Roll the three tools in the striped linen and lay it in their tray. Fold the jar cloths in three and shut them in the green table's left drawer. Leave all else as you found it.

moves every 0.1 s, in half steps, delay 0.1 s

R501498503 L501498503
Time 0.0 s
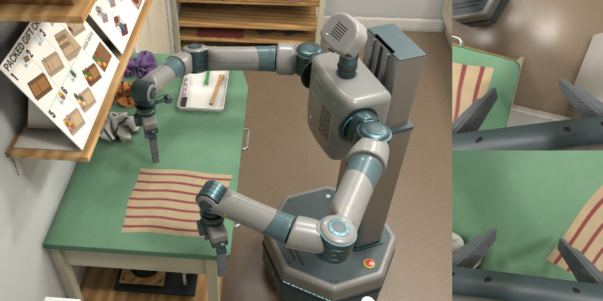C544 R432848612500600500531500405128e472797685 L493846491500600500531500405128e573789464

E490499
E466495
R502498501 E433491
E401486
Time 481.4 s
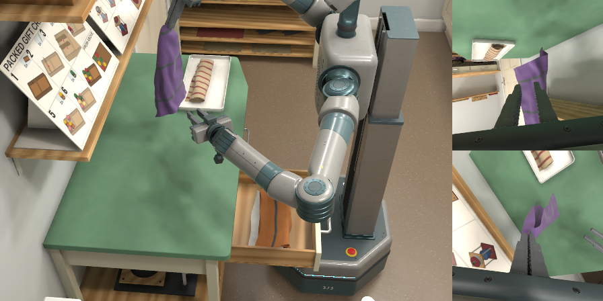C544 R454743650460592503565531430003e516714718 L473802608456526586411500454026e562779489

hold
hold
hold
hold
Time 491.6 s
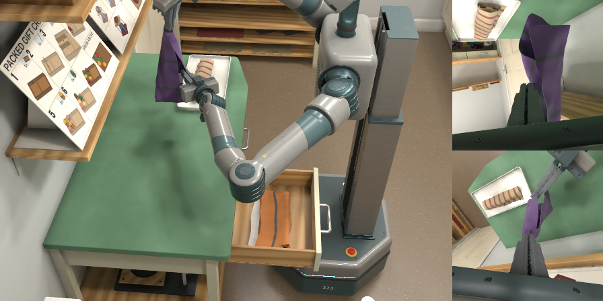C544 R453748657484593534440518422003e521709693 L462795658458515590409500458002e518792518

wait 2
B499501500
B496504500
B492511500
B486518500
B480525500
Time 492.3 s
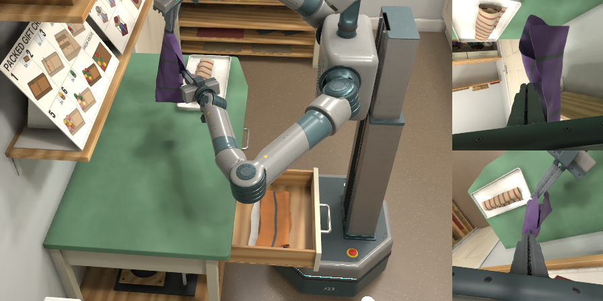C544 R454748656485593534440518422003e523709690 L464795656458515590409500458002e519791516

B475530500
L504496500 B471536500
B467541501
B463545500
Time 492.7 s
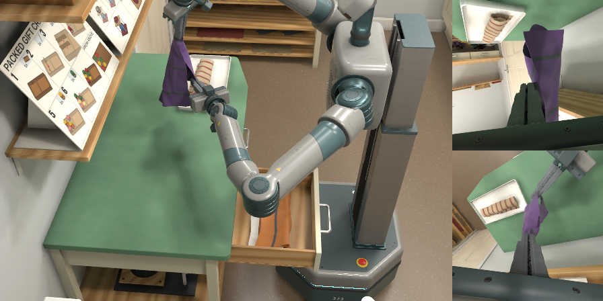C544 R464747641484593534440518422003e532709676 L473795642458515590409500458002e529791502

B461548500
B459551501
B457553501
B456553500
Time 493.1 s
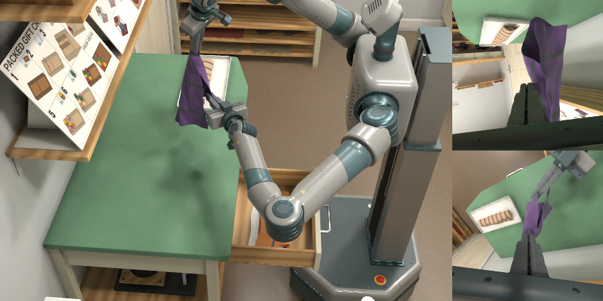C544 R479747618484593534440518422003e547709654 L488795619458515590409500458002e544791479

B456553500
B457553501
B459551501
B461548500
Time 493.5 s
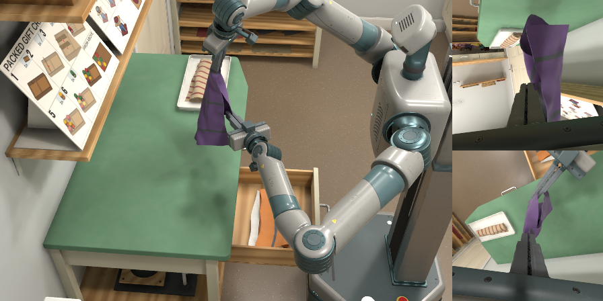C544 R497747593484593534440518422003e564709629 L506795594458515590409500458002e561791454

B463545500
B467541500
B471536500
B476530500
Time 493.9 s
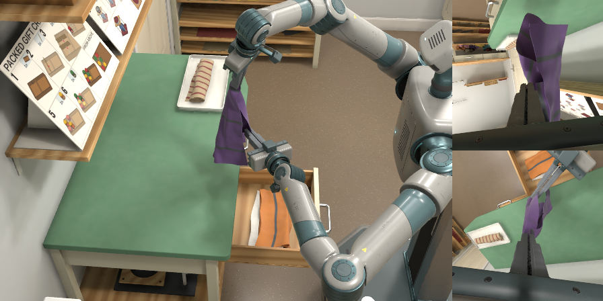C544 R511747572484593534440519422003e579709608 L520794573458514590409500458002e576791433

B481524501
B486518501
B491511500
hold
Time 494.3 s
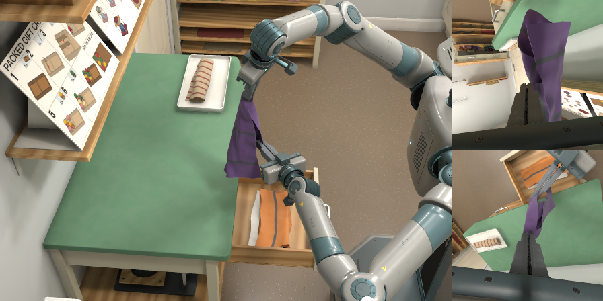C544 R519748560484593534440518422003e587709596 L528795561458514590409500457002e584791422

hold
hold
hold
hold
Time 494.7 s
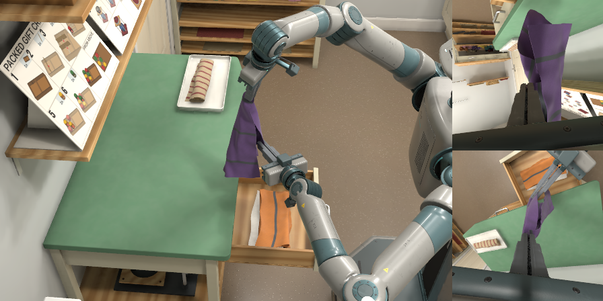C544 R519748560484593534440518422003e587709595 L528795561458515590409500458002e584791421

R506496500
hold
hold
hold
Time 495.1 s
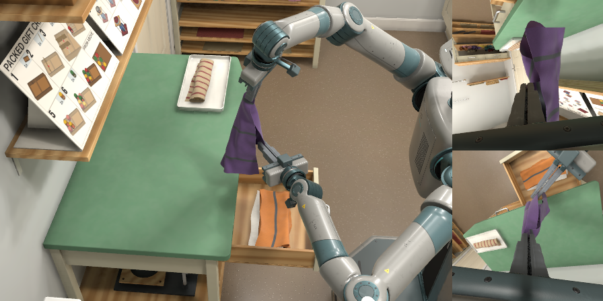C544 R520747559484593534440518422003e588709595 L529795560458514590409500457002e585791420

hold
hold
hold
hold
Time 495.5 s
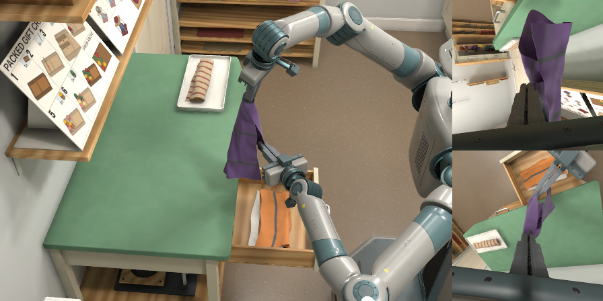C544 R519748559484593534440518422003e588709595 L529795560458515590409500458002e585791420

L502498504
hold
hold
hold
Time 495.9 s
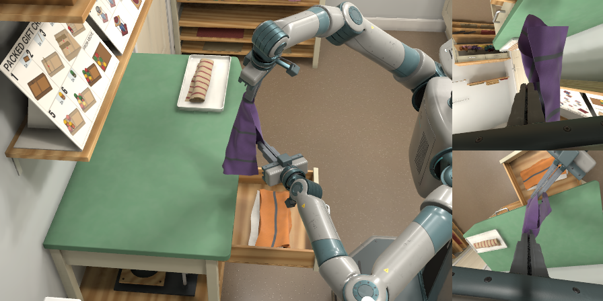C544 R519748559484593534440518422003e588709595 L529795560458515590409500458002e585791420

hold
hold
hold
hold
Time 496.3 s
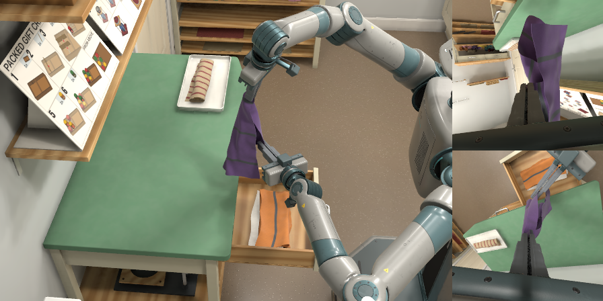C544 R519747559484593534440518422003e588709595 L529795560458515590409500458002e585791420

hold
hold
hold
hold
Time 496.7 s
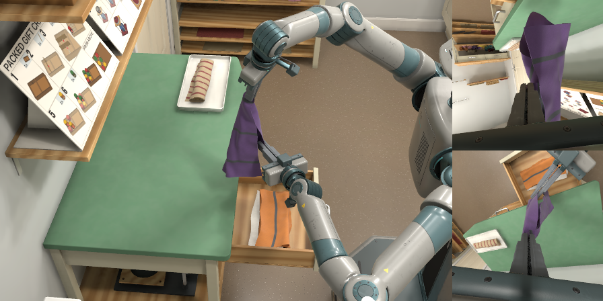C544 R519747559484593534440518422003e588709595 L529795560458515590409500458002e585791420

hold
hold
hold
hold
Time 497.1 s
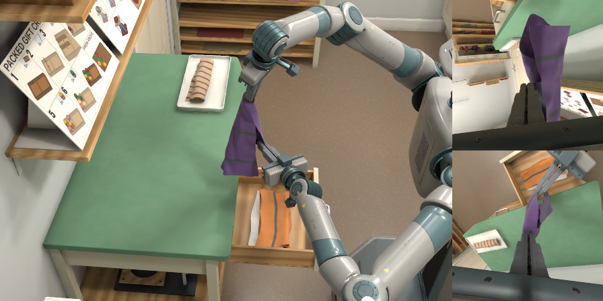C544 R519747559484593534440518422003e588709595 L529795560458515590409500458002e585791420

hold
hold
hold
hold
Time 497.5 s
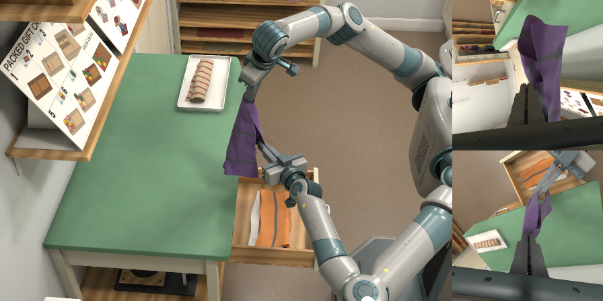C544 R519747559484593534440518422003e588709595 L529795560458515590409500458002e585791420

hold
hold
hold
hold
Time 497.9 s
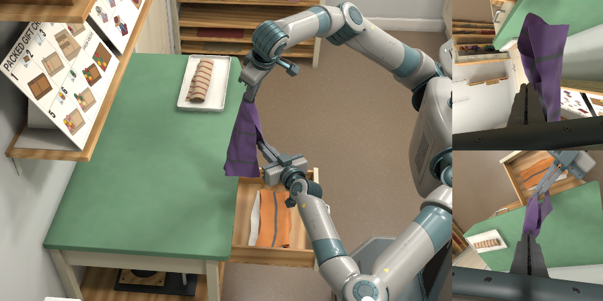C544 R519747559484593534440518422003e588709595 L529795560458515590409500458002e585791420

hold
hold
hold
hold
